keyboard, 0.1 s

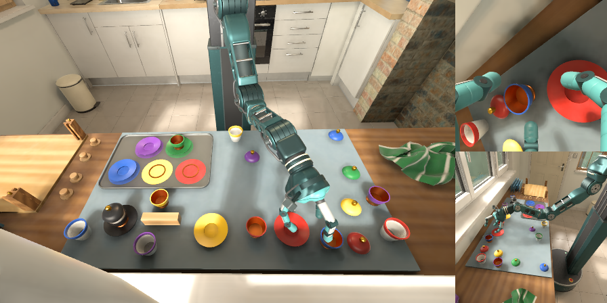R 197 519 201, 22 84 -50, -34 55 76, 78, tips 0 -48 152, 41 24 152, -41 23 152. Base. Camera 628, -3 75 66, 100 4 0

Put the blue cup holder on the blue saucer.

> d18 f1 s6 q1
